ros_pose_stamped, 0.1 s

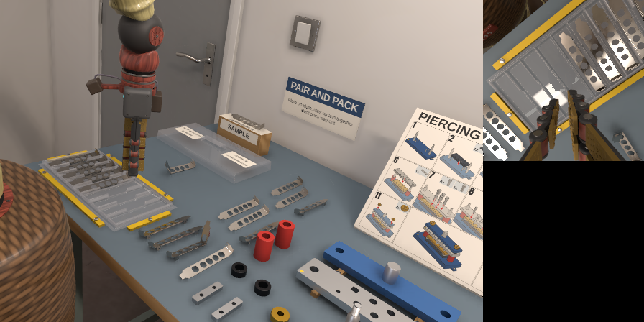R 390 68 74, 0 2 -100, 55 83 1, 13. Base. Camera -69 -593 485, 70 57 -42, 68 -72 16
pose: {position: {x: 0.3899, y: 0.0680, z: 0.0741}, orientation: {x: -0.289, y: -0.957, z: -0.008, w: 0.000}}
gripper: {position: 0.0130}
base: {forward: 0.0000, left: 0.0000, turn_left: 0.000}

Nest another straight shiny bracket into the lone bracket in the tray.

pose: {position: {x: 0.3751, y: 0.0383, z: 0.0745}, orientation: {x: -0.061, y: -0.998, z: -0.003, w: 0.000}}
base: {forward: 0.0000, left: 0.0001, turn_left: 0.000}
